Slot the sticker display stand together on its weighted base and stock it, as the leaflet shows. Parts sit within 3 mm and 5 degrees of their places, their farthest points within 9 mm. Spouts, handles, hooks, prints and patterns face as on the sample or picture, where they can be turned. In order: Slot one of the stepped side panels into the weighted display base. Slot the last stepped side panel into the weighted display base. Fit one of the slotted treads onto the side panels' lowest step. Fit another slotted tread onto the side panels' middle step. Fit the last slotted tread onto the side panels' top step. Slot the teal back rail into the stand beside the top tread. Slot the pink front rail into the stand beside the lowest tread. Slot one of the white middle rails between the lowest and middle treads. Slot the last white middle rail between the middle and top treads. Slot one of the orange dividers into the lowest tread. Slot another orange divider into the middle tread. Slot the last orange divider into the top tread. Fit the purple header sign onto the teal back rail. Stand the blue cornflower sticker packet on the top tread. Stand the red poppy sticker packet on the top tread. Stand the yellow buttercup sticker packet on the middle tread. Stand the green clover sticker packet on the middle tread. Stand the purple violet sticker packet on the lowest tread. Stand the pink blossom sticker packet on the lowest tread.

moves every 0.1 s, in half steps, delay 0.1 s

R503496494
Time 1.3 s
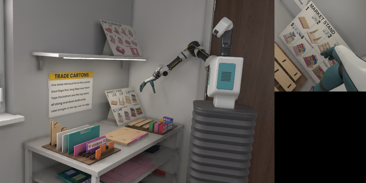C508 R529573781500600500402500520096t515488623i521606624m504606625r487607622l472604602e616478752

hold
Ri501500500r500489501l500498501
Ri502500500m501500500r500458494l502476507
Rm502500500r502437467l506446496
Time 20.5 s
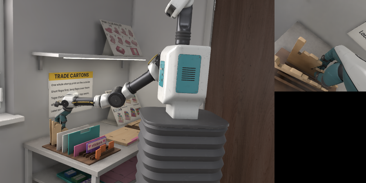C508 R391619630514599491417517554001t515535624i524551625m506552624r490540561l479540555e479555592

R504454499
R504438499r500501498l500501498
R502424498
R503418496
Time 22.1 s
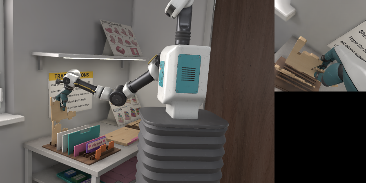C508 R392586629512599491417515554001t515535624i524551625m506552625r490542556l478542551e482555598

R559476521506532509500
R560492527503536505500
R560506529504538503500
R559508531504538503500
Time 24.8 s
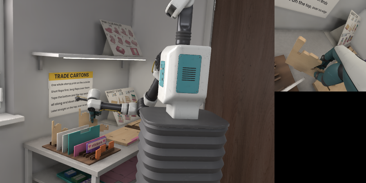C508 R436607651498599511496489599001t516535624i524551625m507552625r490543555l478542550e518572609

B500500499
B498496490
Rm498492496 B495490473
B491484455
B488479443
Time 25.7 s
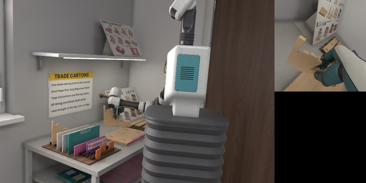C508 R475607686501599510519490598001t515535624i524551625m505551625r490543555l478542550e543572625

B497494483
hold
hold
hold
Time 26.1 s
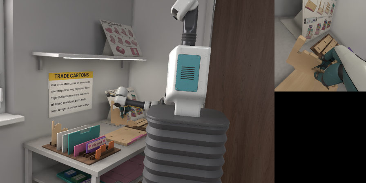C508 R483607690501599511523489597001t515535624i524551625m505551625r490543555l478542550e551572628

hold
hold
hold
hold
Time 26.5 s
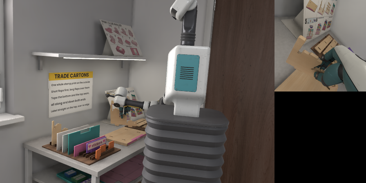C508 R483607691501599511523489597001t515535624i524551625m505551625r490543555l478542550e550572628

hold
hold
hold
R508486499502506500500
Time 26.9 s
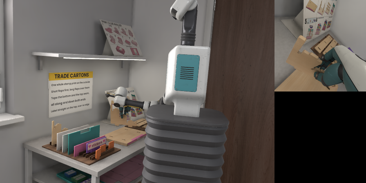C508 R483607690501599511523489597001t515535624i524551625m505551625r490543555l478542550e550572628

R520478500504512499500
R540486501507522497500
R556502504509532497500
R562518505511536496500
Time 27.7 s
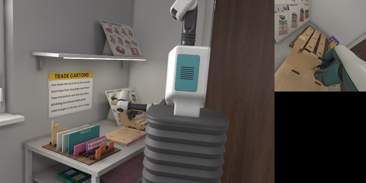C508 R498610693508598518551480584001t515535624i524551625m505551625r490543555l478542550e555573628

R500504498500502500500
hold
hold
R500502498502498500500
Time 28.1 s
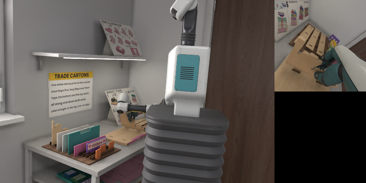C508 R499613693509598518552480583001t515535624i524551625m506552625r490543555l478542550e554573627

R502508498502496500500
R502508498
R500504498
R499502496
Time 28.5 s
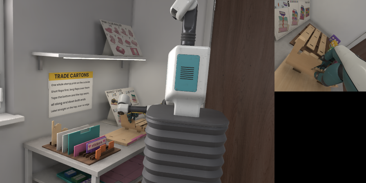C508 R499615693509598519551479584001t515535624i524551625m506552625r490543555l478542550e555574627

R497500493
R496498491
hold
R502498500491500504500
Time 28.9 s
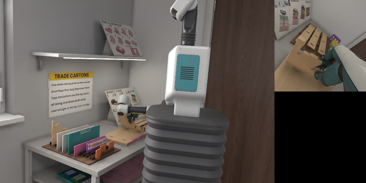C508 R498616692508598519551479584001t515535624i524551625m506552625r490543555l478542550e554574626

R506498509482500511500
R511498516479500513500
R513500519480500511500
R511502516482500511500
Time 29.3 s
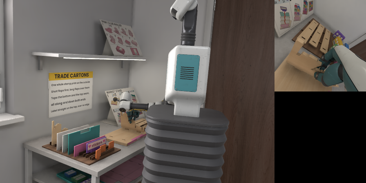C508 R499616694502600508552492585001t515535624i524550625m506551624r490543555l478542550e558571631

R510504514484500509500
hold
R504504501
hold
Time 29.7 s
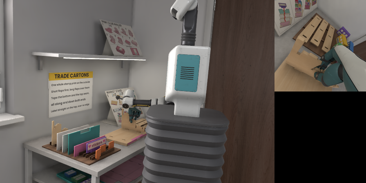C508 R500616696497600499552503586001t515535624i524550625m506551624r490543555l478542550e562566637

hold
R502500498498500502500
R502498500
R502498500498498502500
R502498498500498502500
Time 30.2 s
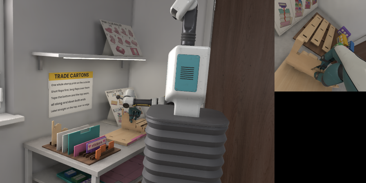C508 R501616696496600498551504586001t515535624i524550625m506551624r490543555l478542550e563565638

R503500496501500504500
R503502494503500505500
R503504496502500500500
R500504498
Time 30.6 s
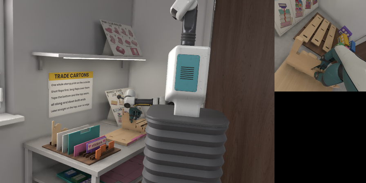C508 R501616696493600498551505586001t515535624i524551625m506551624r490543555l478542550e565564639

R500504498498500498500
hold
hold
R501506496500500500500t502520493i497489495m500492496
R501510496502500502500t502521492i496489495m500492495
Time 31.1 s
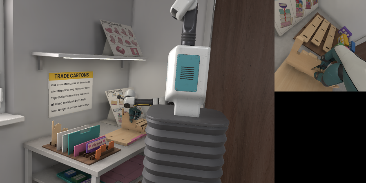C508 R501617696494600498551505586001t515535624i524550625m506551624r490543555l478542550e564564639

R501514496
R501520496
R501524496
R503528494
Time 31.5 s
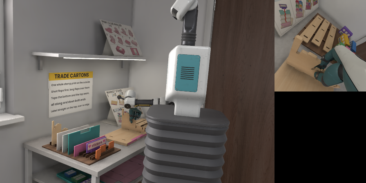C508 R501617696492600499550504586000t515535624i522550625m507551623r490543555l478542550e564564639

hold
R503520494498500498500t503523491i499490496m498494498
R503508494
R503500494
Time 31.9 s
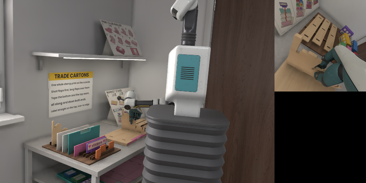C508 R501619696492600499550504586000t515535624i522550625m507550622r490543555l478542550e564565638

R501500496m499492496
R501500496
hold
Rt501522492i497489495
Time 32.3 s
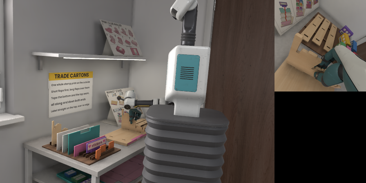C508 R501619696493600499550505586001t516535624i523550625m505551624r490543555l478542550e565565638

hold
R503504496502500502500
R503510494503498505500
R505516495
R503522494
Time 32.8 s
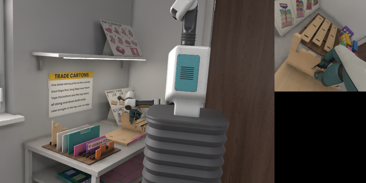C508 R501619696491600501549504587000t515535624i523550625m505551623r490543555l478542550e566565638

R503526496
R503532496
hold
R503518496
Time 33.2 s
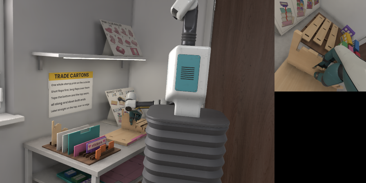C508 R501621696490600501549504587000t515535624i523550625m505550623r490543555l478542550e566566637

R503504494
R501494494
R501494494
hold
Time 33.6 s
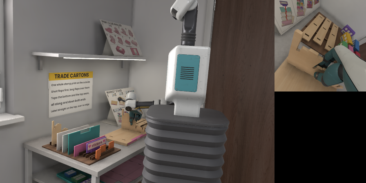C508 R501621696491600500549505587001t515535624i523550625m505551623r490543555l478542550e566565637

hold
R501502496502500502500t503526488i497488494m500490495
R503510496501498504500t503527488i497487494
R503516496
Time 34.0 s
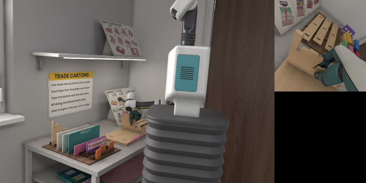C508 R501621696490599501549504587000t515535624i523550625m505550623r490543555l478542550e566565637

R501520496
R501526496
R500532498
hold
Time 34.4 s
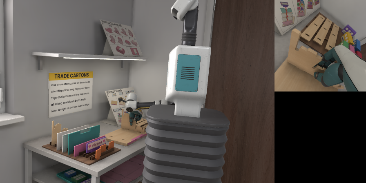C508 R501622696488599502548504587000t516535624i525550625m504550623r490543555l478542550e567566637

hold
R503514494
R503506494
R503500494
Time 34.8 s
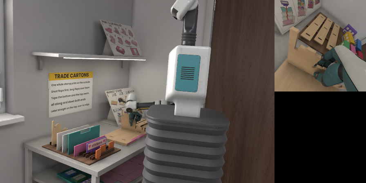C508 R501622696488599501548504587000t516535624i525550625m504550623r490543555l478542550e567566637

R501494494
R501494496
R501494496
R501494496502500500500
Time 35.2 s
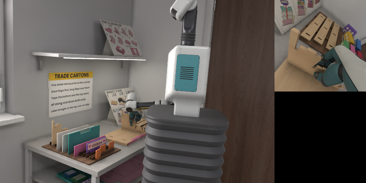C508 R501622696489599500549505587000t516535624i525550625m504550623r490543555l478542550e567566637

hold
hold
R503498496500500502500t502530487i494486494m501489494
R503500496501498506500t503532485i494486493m501488493
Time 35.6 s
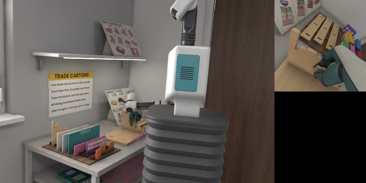C508 R501622696489599501549504587000t516535624i525550625m504550623r490543555l478542550e567566637

R505506497503498509500i496484492
R507512497503500509500
R507518495503502507500
R505524495501502504500
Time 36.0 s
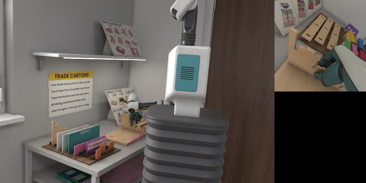C508 R501623696483598503547505588000t516535624i522550625m503550623r490543555l478542550e570565638

R503526496
R500528498
R503528496
R503520494
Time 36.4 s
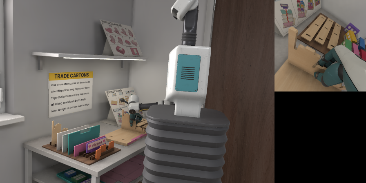C508 R501623696481598504547505588000t516535624i522550625m503550623r490543555l478542550e571565637

R503508494496500497500
R501498496495502493500
R501496496495502493500
hold
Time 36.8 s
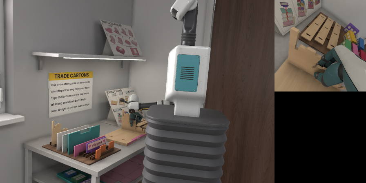C508 R501623696484599502548506588000t516535624i522550625m503550623r490543555l478542550e571565637

hold
R499498492t502525490i498488495m502490495
R498498489t501509497i500496498m501497498
Rt500499500i500501500m499501500
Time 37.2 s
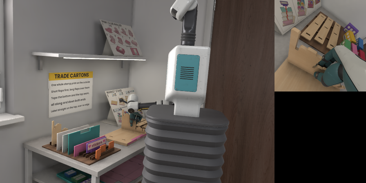C508 R501623696485599502548506588000t516535624i522551625m503550623r490543555l478542550e570565637

Rt500497500i500503500m499503500
Rt500495500i499505500m499504500
Rt499496500i500512501m500507501r500498504l501499503
Rt499500500i501508500m502507501r500499504l500499503
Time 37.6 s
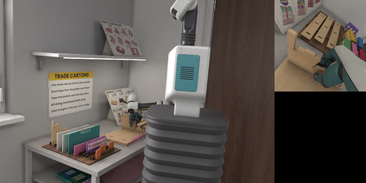C508 R501623695485599502548506587009t516531624i522555625m503555623r490543556l478541551e570565637

Ri501504500m502505501r500498507l501498506
Rm502502501r500499504l500499503
Rm502501501
R498496500r500500502l500500502
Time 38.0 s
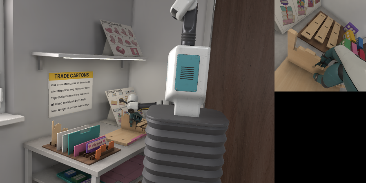C508 R501623695485599502548506587015t515531624i523562626m505561625r490540562l478539556e570565637

Rt500501500i501500500r500500503
Rr500500503
Rr500500504l501500502
Rr500500504
Rr500500504
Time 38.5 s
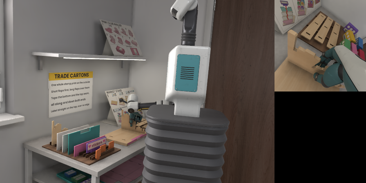C508 R501623695485599502548506587014t515532624i524562626m506561625r490540564l478539558e570565637

R498492498
R498478498
R498458498
R498442498r500500499
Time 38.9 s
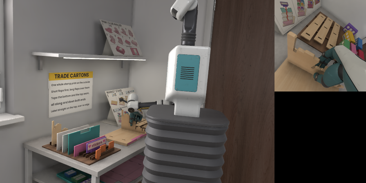C508 R501621695485599502548506587014t515532624i524562626m506561625r490540568l479539559e570564638

R498432498r500500498
R500426498
R497422495500498500500
R487420492500494500500
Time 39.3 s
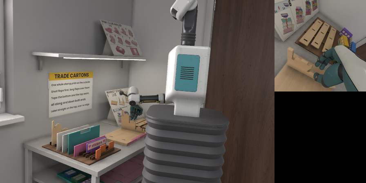C508 R501611695485599502548506587014t515532624i524562626m506561625r490540567l479539559e574555646

R466432476500486500500
R439452456502476502500
R419472441501466504500
R408480435503462505500
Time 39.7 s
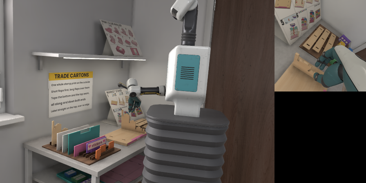C508 R495595691484599501539506592014t515532624i524562626m506561625r490540566l479539559e573548651

R404486434504460503500
R406492434502462502500
R406498434501460504500
R408500435501460506500
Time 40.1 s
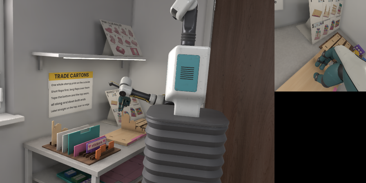C508 R478592679482598498516505599014t515532624i524562626m506561625r490540566l479539559e557568634

R408502435501460506500
R408504435501462506500
R408504435499462506500
R408504435499460506500
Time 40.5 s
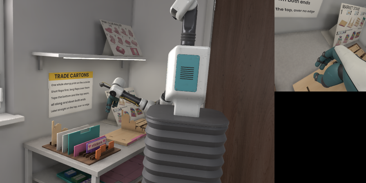C508 R456593663479598492484505599014t515532624i524562626m506561625r490540566l479539559e542576619

R408504435501460506500
R410504435501462506500
R410504435499462506500
R410504435499460506500
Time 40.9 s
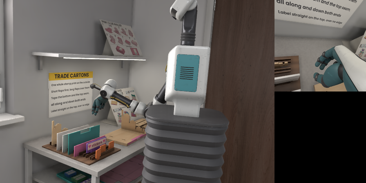C508 R437595650479597486457504590014t515532624i524562626m506561625r490540566l479539559e528576607

R408504435499460506500
R410502435499462506500
R410502435499462506500
R410504435501462506500
